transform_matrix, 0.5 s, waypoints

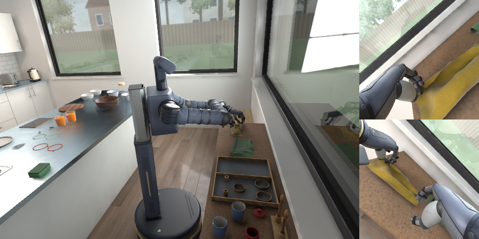R 527 110 74, 3 -1 -100, 97 -25 3, 42, tips 15 18 125, 24 75 126, 6 76 126, -10 40 66, -21 39 60. L 702 250 21, 30 -22 -93, -76 53 -37, 0, tips 16 -44 122, 23 -57 124, 6 -55 124, -10 -42 56, -22 -42 51. Base. Camera -25 -1355 768, 12 92 -37, 99 -15 -7
right matrix: 0.251 0.968 0.028 0.527 0.968 -0.251 -0.007 0.110 0.000 0.029 -1.000 0.074; gripper: 0.042; thumb: 0.015 0.018 0.125; index: 0.024 0.075 0.126; middle: 0.006 0.076 0.126; ring: -0.010 0.040 0.066; little: -0.021 0.039 0.060
left matrix: -0.571 -0.764 0.301 0.702 -0.821 0.528 -0.218 0.250 0.007 -0.372 -0.928 0.021; gripper: 0.000; thumb: 0.016 -0.044 0.122; index: 0.023 -0.057 0.124; middle: 0.006 -0.055 0.124; ring: -0.010 -0.042 0.056; little: -0.022 -0.042 0.051
base: 0.000 0.000 0.000

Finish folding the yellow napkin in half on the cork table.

right matrix: 0.251 0.967 0.032 0.528 0.968 -0.251 -0.008 0.110 0.000 0.033 -0.999 0.074; index: 0.023 0.075 0.126; middle: 0.006 0.076 0.125; little: -0.021 0.039 0.059
left matrix: -0.571 -0.764 0.300 0.703 -0.821 0.531 -0.210 0.252 0.001 -0.367 -0.930 0.021; thumb: 0.016 -0.049 0.120; index: 0.023 -0.054 0.123; middle: 0.006 -0.053 0.123; ring: -0.010 -0.042 0.057
